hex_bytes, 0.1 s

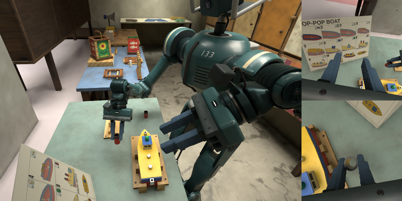R -130 504 497, -5 88 -48, -100 -1 9, 23. L 38 236 235, -83 56 0, 1 1 100, 40. Base. Camera 1441, 1 54 84, 100 -2 0

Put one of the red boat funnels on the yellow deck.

86D6E984282D80C79EFFF800800800800800800A2F800800800
